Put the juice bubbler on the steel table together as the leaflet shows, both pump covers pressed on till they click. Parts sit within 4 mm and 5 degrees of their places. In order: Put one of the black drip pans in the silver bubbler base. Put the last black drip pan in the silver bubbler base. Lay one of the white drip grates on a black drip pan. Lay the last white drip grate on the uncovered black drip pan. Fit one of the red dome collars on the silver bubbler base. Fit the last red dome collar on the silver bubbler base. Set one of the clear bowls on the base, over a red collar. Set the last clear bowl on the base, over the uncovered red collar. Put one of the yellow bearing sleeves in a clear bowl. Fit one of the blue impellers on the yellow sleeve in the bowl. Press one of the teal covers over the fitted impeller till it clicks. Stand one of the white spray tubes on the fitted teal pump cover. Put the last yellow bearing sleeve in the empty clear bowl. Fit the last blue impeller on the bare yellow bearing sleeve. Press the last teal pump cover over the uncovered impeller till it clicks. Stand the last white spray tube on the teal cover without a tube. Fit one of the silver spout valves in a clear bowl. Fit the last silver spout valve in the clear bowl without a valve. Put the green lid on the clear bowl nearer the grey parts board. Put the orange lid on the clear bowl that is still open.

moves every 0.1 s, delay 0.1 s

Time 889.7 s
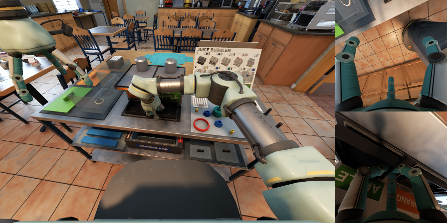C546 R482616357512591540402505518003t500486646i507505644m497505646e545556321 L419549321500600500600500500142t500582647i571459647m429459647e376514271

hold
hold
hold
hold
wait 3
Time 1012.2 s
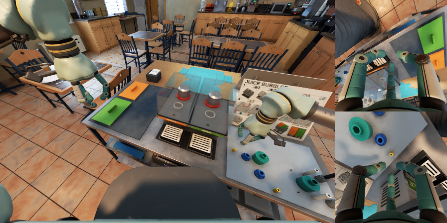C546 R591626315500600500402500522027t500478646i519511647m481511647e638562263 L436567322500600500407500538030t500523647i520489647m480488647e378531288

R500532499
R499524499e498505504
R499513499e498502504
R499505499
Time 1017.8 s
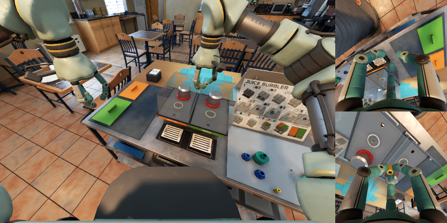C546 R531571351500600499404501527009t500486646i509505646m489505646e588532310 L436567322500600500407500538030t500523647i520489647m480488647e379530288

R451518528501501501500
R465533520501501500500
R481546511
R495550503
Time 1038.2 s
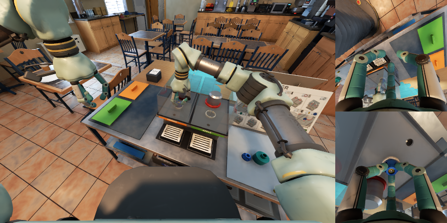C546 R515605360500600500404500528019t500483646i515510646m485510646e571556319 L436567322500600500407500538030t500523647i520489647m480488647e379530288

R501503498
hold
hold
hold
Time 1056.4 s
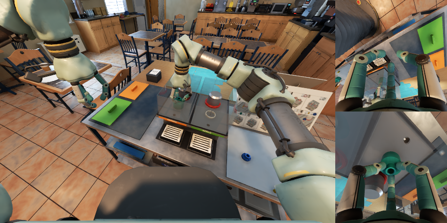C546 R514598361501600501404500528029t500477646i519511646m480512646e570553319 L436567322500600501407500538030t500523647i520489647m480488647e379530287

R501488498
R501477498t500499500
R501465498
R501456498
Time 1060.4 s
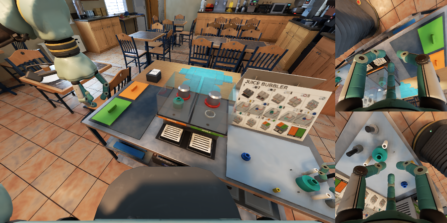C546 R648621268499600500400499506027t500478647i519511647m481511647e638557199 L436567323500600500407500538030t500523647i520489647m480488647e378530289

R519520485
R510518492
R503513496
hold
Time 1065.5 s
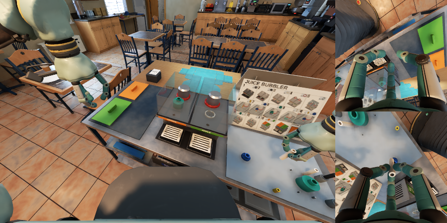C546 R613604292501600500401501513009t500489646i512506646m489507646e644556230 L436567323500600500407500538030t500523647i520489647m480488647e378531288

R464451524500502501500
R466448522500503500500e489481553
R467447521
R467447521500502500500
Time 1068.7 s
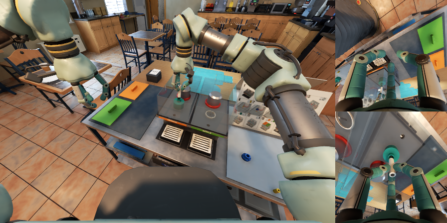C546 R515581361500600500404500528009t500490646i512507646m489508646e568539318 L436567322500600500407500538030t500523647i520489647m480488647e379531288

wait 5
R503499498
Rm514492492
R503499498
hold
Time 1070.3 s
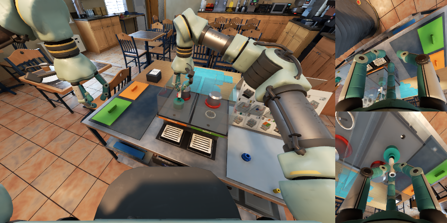C546 R515582361500600500404500528009t500490646i512507646m489507646e568540318 L436567322500600500407500538030t500523647i520489647m480488647e379531288

R502505497502500502500
R501505497502500502500
R502506497502500503500
R502506497e504514501
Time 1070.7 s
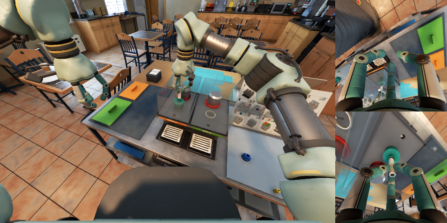C546 R515584361498600503404497528009t500490646i512507646m489507646e571542318 L436567322500600500407500538030t500523647i520489647m480488647e379531288

R502506498501500502500
R501506498
R501506499
R501506498
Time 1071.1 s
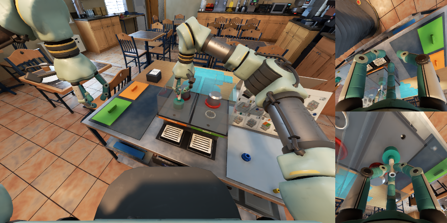C546 R515586361496600504404495528009t500490646i512507646m489507646e573546318 L436567322500600500407500538030t500523647i520489647m480488647e379531288

R501506498
R501505498
hold
hold
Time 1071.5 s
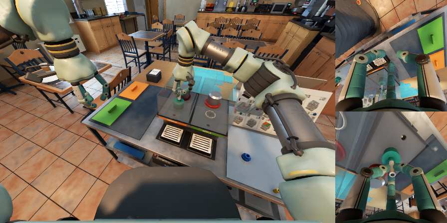C546 R515589360496600503404495528009t500490646i512507646m489507646e573548318 L436567322500600500407500538030t500523647i520489647m480488647e379531288

Rt500508496i487494493m512494493
R501499499t500503498i495497497m505497497
R501498498t500499500i501500500m499500500
Rt500498500i502501500m499501500
Rt500497500i502502500m498502500
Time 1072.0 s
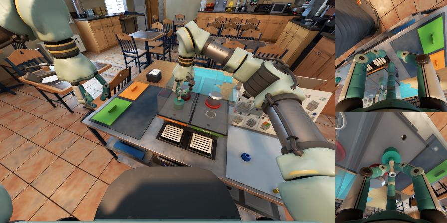C546 R515589360496600503404495528012t500488646i513508647m487508647e573548318 L436567322500600500407500538030t500523647i520489647m480488647e379531288

Rt500496500i503502500m497502500
Rt500493500i505503500m495503500
Ri503501500m496501500
hold
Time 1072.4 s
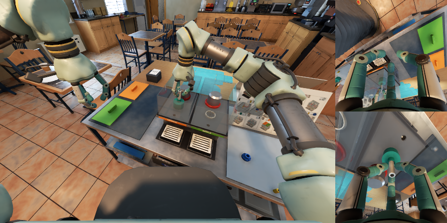C546 R515589360496600503404495528021t500482646i517510646m484510646e573548318 L436567322500600500407500538030t500523647i520489647m480488647e379531288

hold
hold
R501488499
R502476499
R502463498
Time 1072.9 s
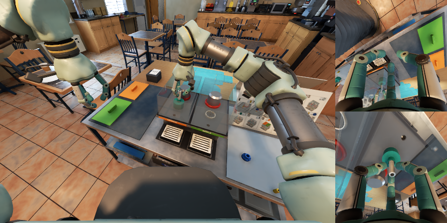C546 R515587360496600504404495528024t500480646i517510646m482510646e573548318 L436567322500600500407500538030t500523647i520489647m480488647e379531288

R505459494t500498500i502501500m499501500
R516461485
R529467473
R542480463
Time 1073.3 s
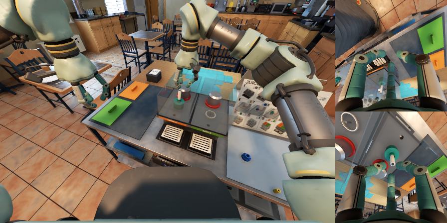C546 R518574358496600504404495528027t500479646i519511646m482511647e574538317 L436567322500600500407500538030t500523647i520489647m480488647e379531288

R548489457500499500500
R551497455499499499500
R550499454
R549499455
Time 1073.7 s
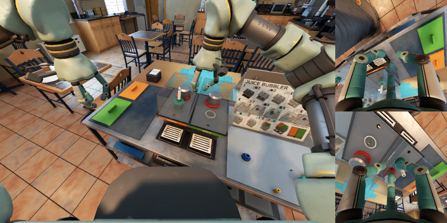C546 R534570343496600504404495527028t500478646i519511647m481511647e591536310 L436567322500600500407500538030t500523647i520489647m480488647e378531288

R549499455499499499500
R550498455
R550498454
R550498454498499499500
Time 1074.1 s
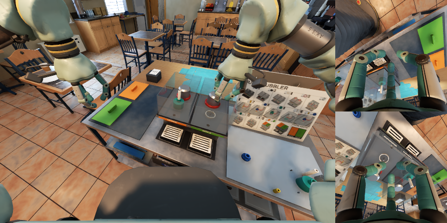C546 R552570328497600504404496527028t500478646i519511647m481511647e610538299 L436567322500600500407500538030t500523647i520489647m480488647e378531288

R549499455
R549501455
R548505456
R547512456499499499500
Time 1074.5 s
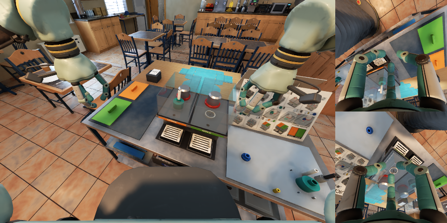C546 R569570312498600503403497526028t500478646i519511647m481511647e625540283 L436567322500600500407500538030t500523647i520489647m480488647e378531288

R545521458
R542531461
R539538465499499499500
R535543468
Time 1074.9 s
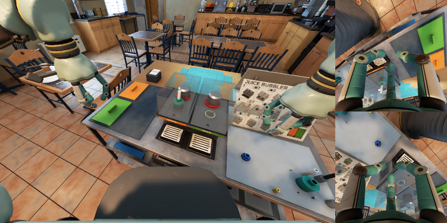C546 R585578297498600502403498525028t500478646i519511647m481511647e638546262 L436567322500600500407500538030t500523647i520489647m480488647e378531288

R533545469
R532547469499499499500
R533547469
R533547469
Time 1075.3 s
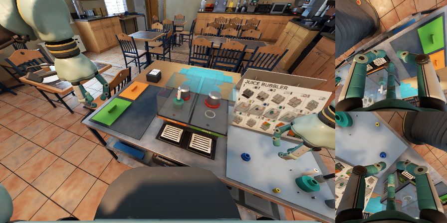C546 R597595287499600501403499524028t500478646i519511647m481511647e643554239 L436567322500600500407500538030t500523647i520489647m480488647e378531288

R533547469
R532547469500499499500e495504443
R532547470e492503449
R528548474500499499500e493504460
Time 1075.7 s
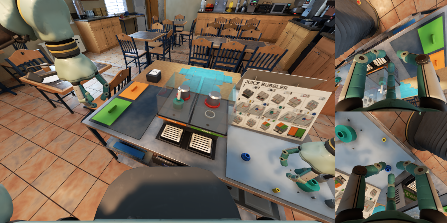C546 R609613276499600500403499523028t500478646i519511647m481511647e643556216 L436567323500600500407500538030t500523647i520489647m480488647e378531289

R523549478
R515546485
R509541490
R504533495
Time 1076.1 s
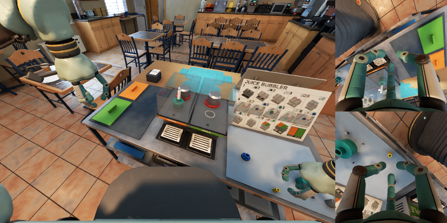C546 R617630269500600500402500522028t500478646i519511647m481511647e640557204 L436567323500600500407500538030t500523647i520489647m480488647e378531289

R501525498
R499514499
R499505499
hold
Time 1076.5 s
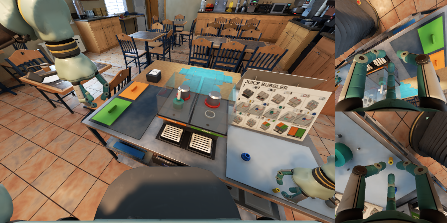C546 R618639268500600500403500522028t500478646i519511647m481511647e640558205 L436567323500600500407500538030t500523647i520489647m480488647e378531289

hold
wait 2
R498498500
hold
hold
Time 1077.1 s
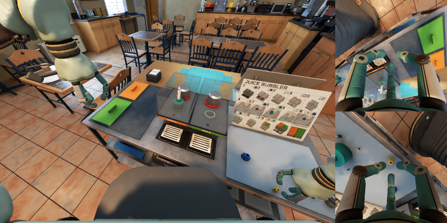C546 R618639268500600500403500522028t500478646i519511647m481511647e640558205 L436567323500600500407500538030t500523647i520489647m480488647e378531289

hold
R499499500
hold
hold
hold
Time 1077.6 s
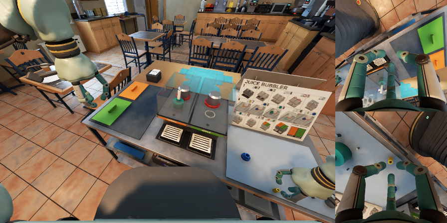C546 R618639269500600500403500522028t500478646i519511647m481511647e641558206 L436567323500600500407500538030t500523647i520489647m480488647e378531289

R499507499500499500500
R500515500
R500522500
R500523500t500504500i497498500m503498500
R499521499t500505500i496498500m504497500
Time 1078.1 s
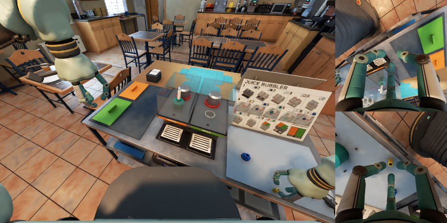C546 R618644269500600500402500521028t500478646i519511647m481511647e641558208 L436567323500600500407500538030t500523647i520489647m480488647e378531289

R500517499t500505500i496498500e501506510
R500510498t500505500i496498500m504497500
R499504499t500505500i496497500m504498500
Rt500505500i496497500m505498500
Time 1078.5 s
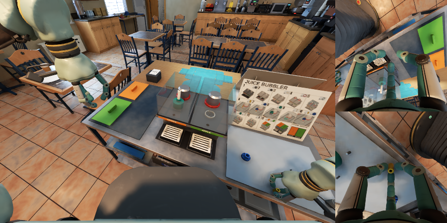C546 R618651269500600500402500521017t500484646i515509647m485508647e642559211 L436567323500600500407500538030t500523647i520489647m480488647e378531289

Rt500505500i495497500m505498500
Rt500501499i499499499m502499499
Rt500505497i494497496m506496496
Rt500509495i489494493m511493493
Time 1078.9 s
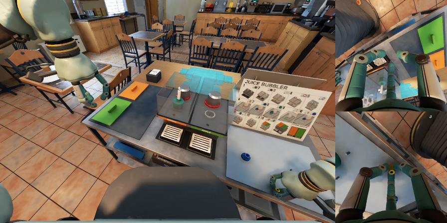C546 R618651269500600500402500521011t500487647i513507647m488507648e642560211 L436567323500600500407500538030t500523647i520489647m480488647e378531289

R500497499t500511494i486492492m514492491
R500488499m513492492
R500476499
R499462499t500510495i488493493
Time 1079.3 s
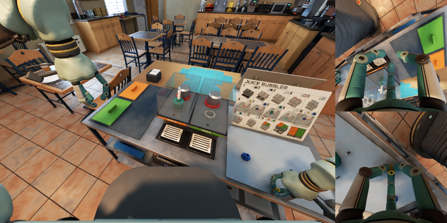C546 R618650269500600500402500521009t500488646i511506646m489507646e642559210 L436567323500600500407500538030t500523647i520489647m480488647e378531289

R498453500
R496445503
R493440507499501500500e501498500
R486440514
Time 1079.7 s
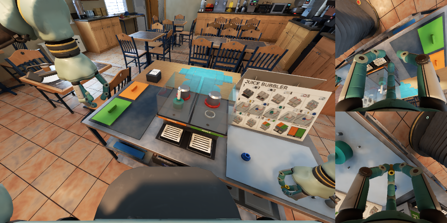C546 R617635269500600501402500522009t500488646i511506646m489507646e640557205 L436567323500600500407500538030t500523647i520489647m480488647e378531289

R480442522
R474447530500501500500
R470451534
R468453536
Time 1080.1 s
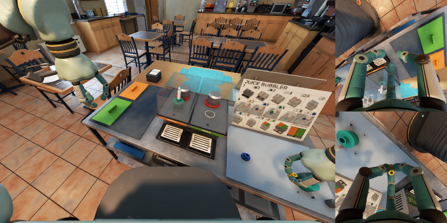C546 R612615276500600500403500523009t500488646i511506646m489507646e642556213 L436567323500600500407500538030t500523647i520489647m480488647e378531289

R467453537500501500500
R468453537
R468453536500501500500
R468454536500501500500
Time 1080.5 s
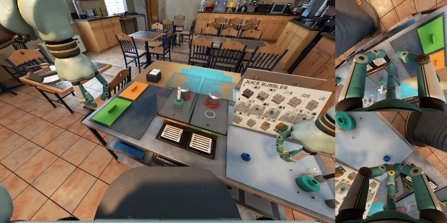C546 R601598289500600500403500524009t500488646i511506646m489507646e644555236 L436567323500600500407500538030t500523647i520489647m480488647e378531288

R467454536
R466456537500501500500e479476563
R465459538500501500500
R463466541
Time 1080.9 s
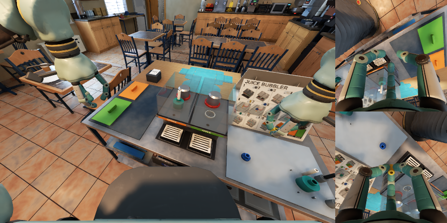C546 R589582303500600500403500525009t500488646i511506646m489507646e639549260 L436567322500600500407500538030t500523647i520489647m480488647e378531288

R461473544500501500500m512491492
R459482547
R458489548501501500500e461482549
R457496549501501500500
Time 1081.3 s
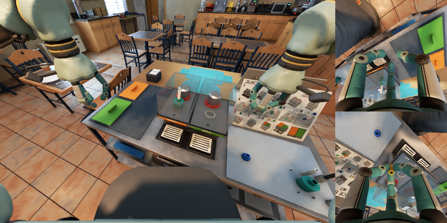C546 R576572318500600499404500526009t500488646i511506646m489506646e627540280 L436567322500600500407500538030t500523647i520489647m480488647e378531288

R457500548
R459508547
R463518542501501500500
R474535530
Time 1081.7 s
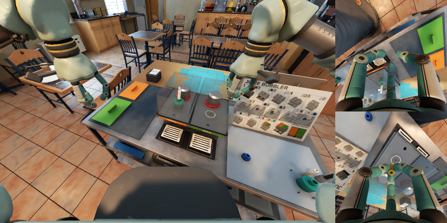C546 R561572336500600499404501527009t500488646i511506646m489506646e613536295 L436567322500600500407500538030t500523647i520489647m480488647e378531288

R486546516
R496550504
R500544500501500501500
R501534498
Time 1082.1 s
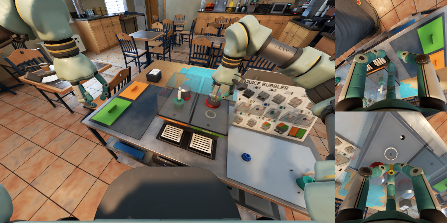C546 R554586344501600499404501528009t500488646i511506646m489506646e607546302 L436567322500600500407500538030t500523647i520489647m480488647e379531287

R500525498
R500515498
R500506499i489492494
hold
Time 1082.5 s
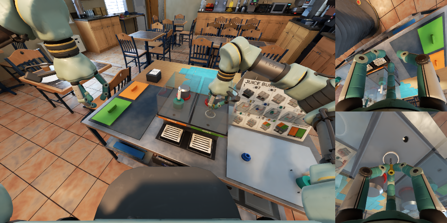C546 R554597344500600500404500528009t500488646i511506646m489506646e608553302 L436567322500600500407500538030t500523647i520489647m480488647e378531288

hold
hold
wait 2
R501499498
hold
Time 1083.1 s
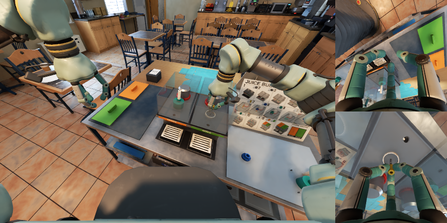C546 R554597344500600500404500528009t500488646i511506646m489506646e608554302 L436567322500600500407500538030t500523647i520489647m480488647e378531288

hold
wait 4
R500500499
R500502499499500500500
R500504498
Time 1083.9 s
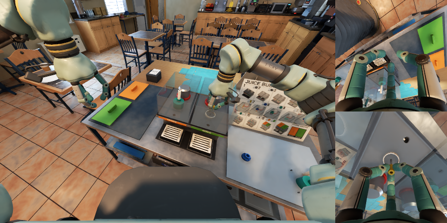C546 R554597344500600500404500528009t500488646i511506646m489506646e609554302 L436567322500600500407500538030t500523647i520489647m480488647e378531288

R500506498
R501506498
R501506498499500500500
R501506498
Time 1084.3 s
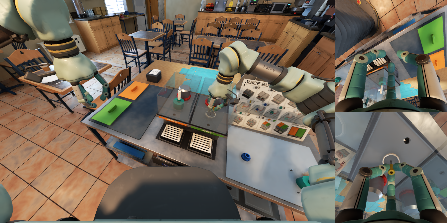C546 R554600344500600499404500528009t500488646i511506646m489506646e609555302 L436567322500600500407500538030t500523647i520489647m480488647e378531288

R500506498
R500506499499500500500
R500505499
R500505499
